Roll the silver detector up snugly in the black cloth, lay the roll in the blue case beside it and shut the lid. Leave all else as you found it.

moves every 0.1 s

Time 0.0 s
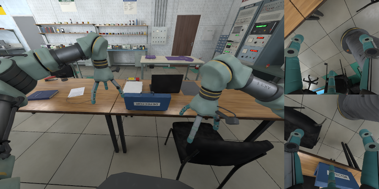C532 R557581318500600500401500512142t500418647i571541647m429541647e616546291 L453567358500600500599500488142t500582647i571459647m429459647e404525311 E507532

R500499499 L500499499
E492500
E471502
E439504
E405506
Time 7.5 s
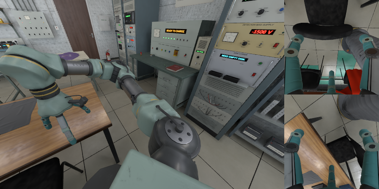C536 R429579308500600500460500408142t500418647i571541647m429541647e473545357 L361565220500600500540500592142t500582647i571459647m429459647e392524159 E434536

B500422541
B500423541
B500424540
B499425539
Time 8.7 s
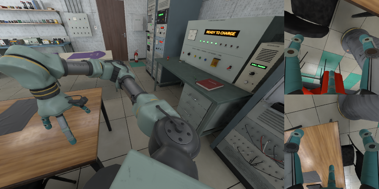C536 R429579307500600500460500408142t500418647i571541647m429541647e473545354 L361565220500600500540500592142t500582647i571459647m429459647e390523158 E434536

B499458521
B499464519
B499470516
B499476513
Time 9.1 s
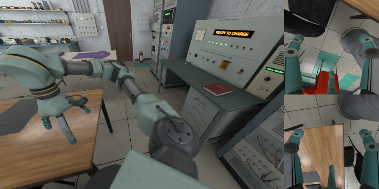C536 R429579307500600500460500408142t500418647i571541647m429541647e472545355 L361565220500600500540500592142t500582647i571459647m429459647e391523158 E434536

B500482509
B500488506
B500494503
B499495503
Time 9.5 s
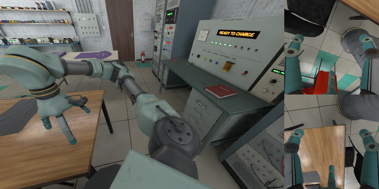C536 R429579307500600500460500408142t500418647i571541647m429541647e472545356 L361565220500600500540500592142t500582647i571459647m429459647e392523158 E434536

B499490506
B499480513
B499469519
B498459524
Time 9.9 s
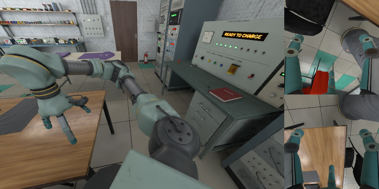C536 R430579308500600500460500408142t500418647i571541647m429541647e474545357 L362566221500600500540500592142t500582647i571459647m429459647e391523160 E434536

B498451529
B498444534
B498438538
B498433541
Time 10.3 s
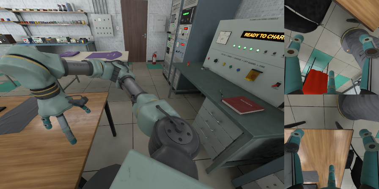C536 R429579308500600500460500408142t500418647i571541647m429541647e473545355 L361565221500600500540500592142t500582647i571459647m429459647e390523158 E434536

B499429543
B499427544
B498427544
B498428543
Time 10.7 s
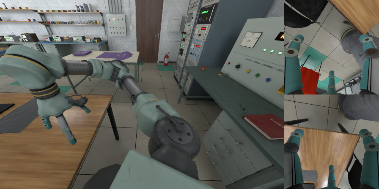C536 R429579308500600500460500408142t500418647i571541647m429541647e473545354 L361565220500600500540500592142t500582647i571459647m429459647e389523157 E434536

B498430542
B499434540
B499440537
B499446533
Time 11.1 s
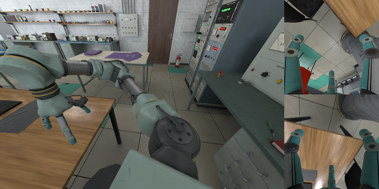C536 R429579307500600500460500408142t500418647i571541647m429541647e472545354 L361565220500600500540500592142t500582647i571459647m429459647e390523157 E434536

B498454528
B498462523
B498472517
B499481511
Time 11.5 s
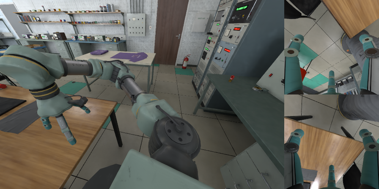C536 R429579307500600500460500408142t500418647i571541647m429541647e472545356 L361565220500600500540500592142t500582647i571459647m429459647e392523158 E434536

B500491505
B500496503
B499494504
B499486507
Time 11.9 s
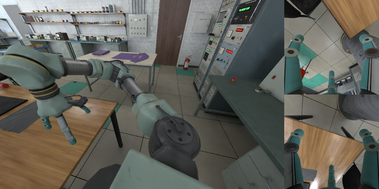C536 R430579308501600500460500408142t500418647i571541647m429541647e473545357 L361566220500600500540500592142t500582647i571459647m429459647e393524160 E434536

B499479509
B498472512
B497466515
B497460518
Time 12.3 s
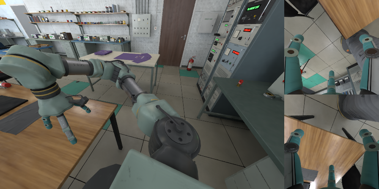C536 R430579308500600500460500408142t500418647i571541647m429541647e473545357 L362565221500600500540500592142t500582647i571459647m429459647e392523160 E434536

B497456521
B497451523
B497446526
B497441527
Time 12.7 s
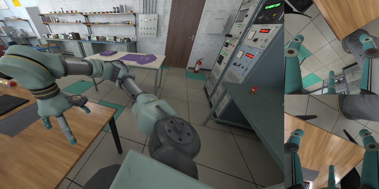C536 R429579308500600500460500408142t500418647i571541647m429541647e473545355 L361566220500600500540500592142t500582647i571459647m429459647e390523158 E434536

B496436529
B496433531
B496430533
B496428534
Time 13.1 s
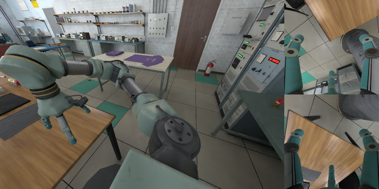C536 R429579308500600500460500408142t500418647i571541647m429541647e473545357 L361565220500600500540500592142t500582647i571459647m429459647e392523159 E434536

B496425535
B496423535
B496422536
B496422536
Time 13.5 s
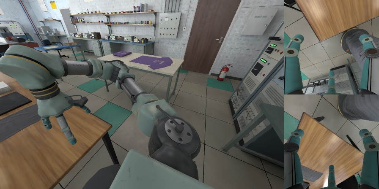C536 R429579308500600500460500408142t500418647i571541647m429541647e472545354 L361565220500600500540500592142t500582647i571459647m429459647e389523157 E434536

B497422536
B496423536
B496424536
B496425535
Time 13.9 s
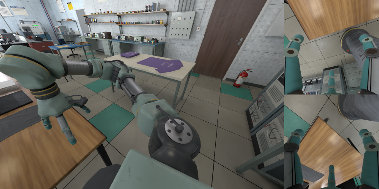C536 R429579308500600500460500408142t500418647i571541647m429541647e472545354 L361565220500600500540500592142t500582647i571459647m429459647e389523157 E434536

B497427533
B496430532
B496433531
B496437530
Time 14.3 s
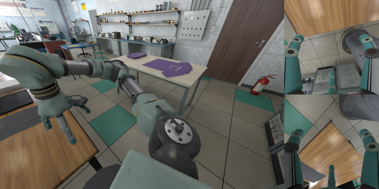C536 R429579307500600500460500408142t500418647i571541647m429541647e472545354 L361565220500600500540500592142t500582647i571459647m429459647e390523157 E434536

B497441528
B497445525
B497450523
B497455521
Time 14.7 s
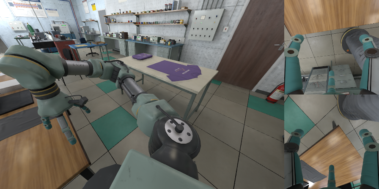C536 R429579307500600500460500408142t500418647i571541647m429541647e472545354 L361565220500600500540500592142t500582647i571459647m429459647e390523157 E434536

B497461518
B498467515
B498473513
B499479510
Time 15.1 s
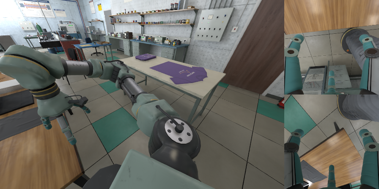C536 R429579307500600500460500408142t500418647i571541647m429541647e472545355 L361565220500600500540500592142t500582647i571459647m429459647e391523158 E434536

B499485507
B499492504
hold
hold
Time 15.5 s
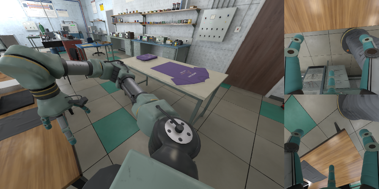C536 R429579307500600500460500408142t500418647i571541647m429541647e472545356 L361565220500600500540500592142t500582647i571459647m429459647e392523158 E434536

hold
hold
hold
hold
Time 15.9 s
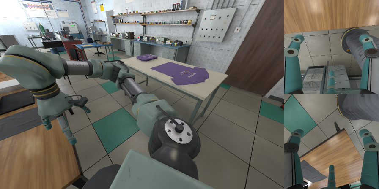C536 R429579308500600500460500408142t500418647i571541647m429541647e473545357 L361565220500600500540500592142t500582647i571459647m429459647e392523159 E434536

hold
hold
hold
E506501
E526504
